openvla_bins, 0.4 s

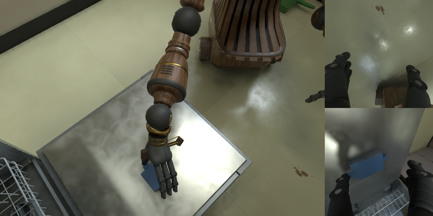R -20 230 719, -5 88 47, 58 41 -70, 126, tips 0 -79 143, 23 74 147, 0 74 147, -23 74 147. L 647 -29 821, 2 46 89, -100 -5 5, 126, tips 0 76 145, 23 -74 147, 0 -74 147, -23 -74 147. Camera 816, -2 -46 -89

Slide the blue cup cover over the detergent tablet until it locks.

115 83 114 128 128 128 241 128 124 126 128 128 128 128 128 128 128 128 128 128 128 128 128 128 128 255 128 128 128 128 128 128 128 128 128 128 128 128
